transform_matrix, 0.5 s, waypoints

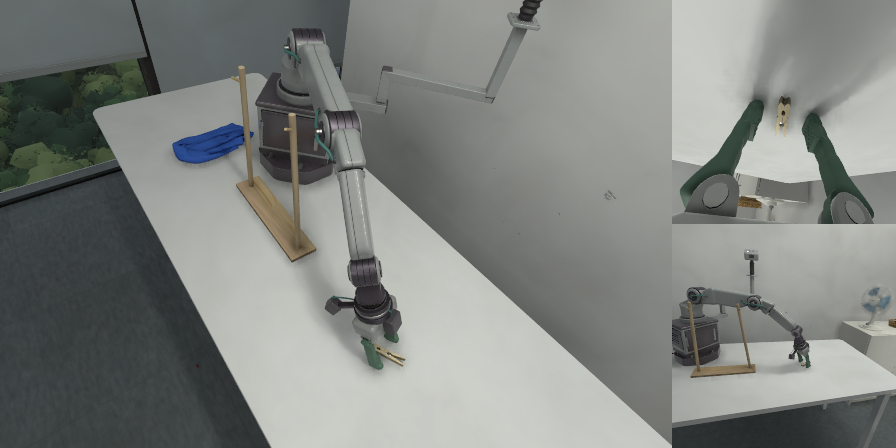R 550 290 758, 15 34 -93, -90 43 1, 50. Camera 853 167 1444, -66 -2 -75, -15 98 10
matrix: -0.407 -0.900 0.155 0.550 -0.834 0.435 0.338 0.290 -0.372 0.008 -0.928 0.758; gripper: 0.050

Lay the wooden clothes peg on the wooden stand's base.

matrix: -0.401 -0.902 0.159 0.550 -0.829 0.431 0.355 0.290 -0.389 0.011 -0.921 0.756; gripper: 0.000
